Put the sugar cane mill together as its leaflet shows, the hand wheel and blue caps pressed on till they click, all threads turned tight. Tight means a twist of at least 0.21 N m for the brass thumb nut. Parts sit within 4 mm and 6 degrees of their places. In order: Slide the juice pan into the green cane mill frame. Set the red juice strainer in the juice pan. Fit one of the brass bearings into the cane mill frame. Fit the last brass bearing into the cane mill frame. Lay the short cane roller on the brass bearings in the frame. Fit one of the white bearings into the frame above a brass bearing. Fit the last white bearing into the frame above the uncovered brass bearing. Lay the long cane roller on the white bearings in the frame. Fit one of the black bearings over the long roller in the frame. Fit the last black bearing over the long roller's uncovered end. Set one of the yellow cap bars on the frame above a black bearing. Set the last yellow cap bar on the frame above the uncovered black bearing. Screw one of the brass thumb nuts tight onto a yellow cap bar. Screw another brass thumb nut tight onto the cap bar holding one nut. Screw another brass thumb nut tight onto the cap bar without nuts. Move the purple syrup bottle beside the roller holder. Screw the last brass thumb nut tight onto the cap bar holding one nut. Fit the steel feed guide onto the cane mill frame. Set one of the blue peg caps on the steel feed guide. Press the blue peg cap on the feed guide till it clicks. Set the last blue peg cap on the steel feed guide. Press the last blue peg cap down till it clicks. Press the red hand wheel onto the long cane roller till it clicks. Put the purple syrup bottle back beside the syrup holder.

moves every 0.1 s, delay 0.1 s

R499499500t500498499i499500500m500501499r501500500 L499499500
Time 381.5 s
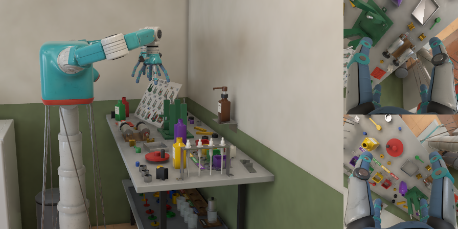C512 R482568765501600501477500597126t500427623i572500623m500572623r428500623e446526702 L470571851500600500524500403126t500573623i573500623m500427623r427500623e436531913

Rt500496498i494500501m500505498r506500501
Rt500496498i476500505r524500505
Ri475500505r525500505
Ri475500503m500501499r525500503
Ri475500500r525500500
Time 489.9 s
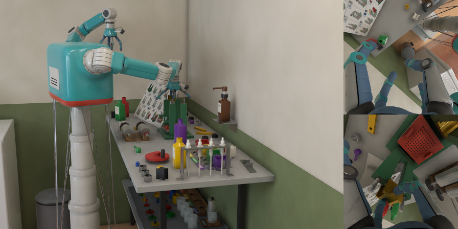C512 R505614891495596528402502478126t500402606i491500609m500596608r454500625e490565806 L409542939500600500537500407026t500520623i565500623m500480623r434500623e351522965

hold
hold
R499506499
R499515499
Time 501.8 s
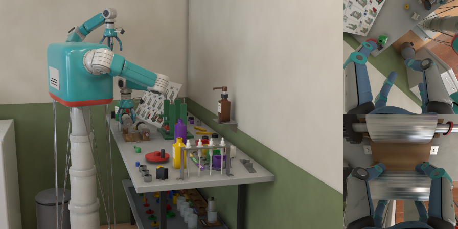C512 R441637859501600500448500414074t500454623i544500623m500542623r460500623e487576804 L409542939500600500537500407026t500520623i565500623m500480623r434500623e351523965

R534467511502500493500t500522496i461504487m499464487r535504487e510479498
R544459514503500491500i461504487m499464487r535504487e513469498
R547456515503500490500i461504487m499464487r535504487e513465498
R547455515503500490500i461504486m499464487r535504486e511466498
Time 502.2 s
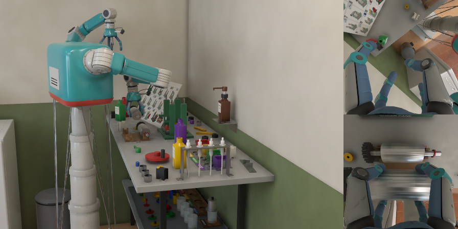C512 R457623864512599503449508414074t500454623i544500623m500542623r460500623e492565803 L409542939500600500537500407026t500520623i565500623m500480623r434500623e351522965

R547455515503500490500i461505486m499464487r535504486e509467498
R546456514502500491500i461505486m499464487r535505486e507468498
R547455515503501490500i461505486m499464486r535505486e505468499
R547456515503501490500i461505486m499464486r535505486e503470500
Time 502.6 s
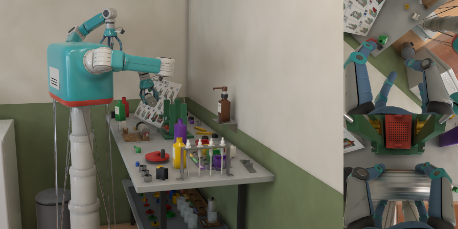C512 R478606871525597506451518415074t500454623i544500623m500542623r460500623e495551802 L409542939500600500537500407026t500520623i565500623m500480623r434500623e351523965

R547456515503500490500i461505486m499464487r535505486e502471499
R543466513503500490500i461505486m499464487r535505486e501478500
R537483512503500490500i461505486m499464486r535505486
R529506508503500491500i461505486m499464486r535505486
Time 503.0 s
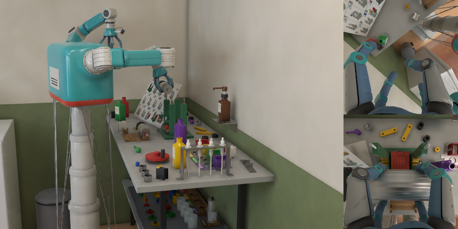C512 R499592878539592509454528416074t500454623i544500623m500542623r460500623e495542802 L409542939500600500537500407026t500520623i565500623m500480623r434500623e351523965

R520528505502500492500t500521496i461505486m499464486r535505486
R510540502501500494500i461505486m499464486r535505486
R503540501i461505486m499464486r535505486
R499536500i461505486m499464486r535505486
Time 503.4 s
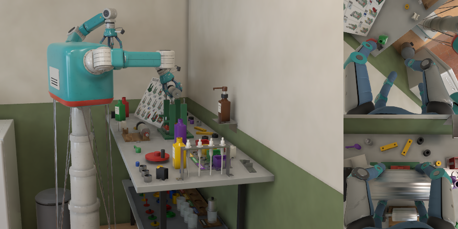C512 R508605880548587511457534417074t500454623i544500623m500542623r460500623e494551803 L409542939500600500537500407026t500520623i565500623m500480623r434500623e351523965

R497535499i461505486m499464486r535505486
R497533498i461506486m499464486r535506486
R497532499i461506486m499464486r535506486
R498526499i461506486m499464486r535506486
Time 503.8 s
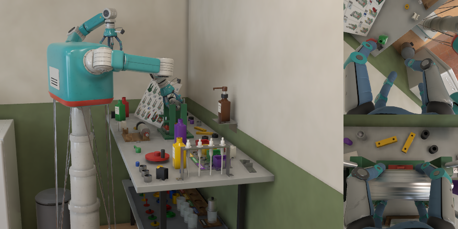C512 R508622880548587511457534417074t500454623i544500623m500542623r460500623e492560804 L409542939500600500537500407026t500520623i565500623m500480623r434500623e351523965

R497518499501500499500i461506486m499464486r535506486
R497507499i461506486m499464486r535506486
R498500499i461506486m499464486r535506486
Rt500520497i461506486m499464487r535506486
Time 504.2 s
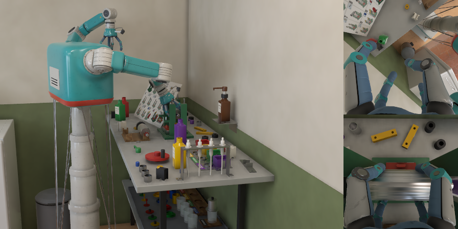C512 R508630880549586511457535417074t500454623i544500623m500542623r460500623e491564805 L409542939500600500537500407026t500520623i565500623m500480623r434500623e351523965

Ri461506486m499464487r535506486
Ri461506486m499464487r535506486
Ri461506486m499463487r536506486
Rt500521496i460506485m499463486r536506485
R498496499i460506485m499463486r536506485
Ri460506485m499463486r536506485
Ri460506485m499463486r536506485
R498495499i461507485m499463486r536507485
Ri461507486m499463486r536507486
R498495499501500500500t500520497i461507486m499463486r536507486
R497497499i461507486m499463486r536507485
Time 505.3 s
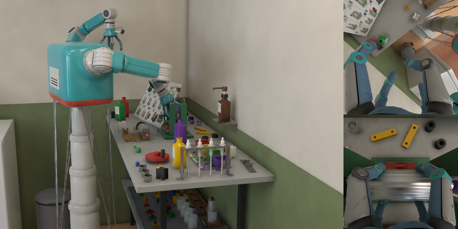C512 R508630880549586512457535417074t500454623i544500623m500542623r460500623e491564804 L409542939500600500537500407026t500520623i565500623m500480623r434500623e351523965

R497501499501499500500i461507486m498463486r536507485
R497507499i461507486m498463486r536507485
R498512499501499500500i461507486m498463486r536507485
R498512499i460507486m498463486r536507485
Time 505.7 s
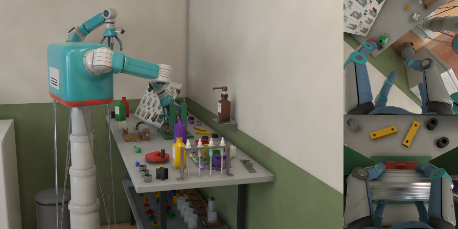C512 R507636880548587513458536417074t500454623i544500623m500542623r460500623e491566804 L409542939500600500537500407026t500520623i565500623m500480623r434500623e351523965

R498510500501500500500i460507486m498463486r537507485
R498506500i460507486m498463486r537507485
R498503499i461507486m498463486r537507485
R498499499i460507486m498463486r537507485
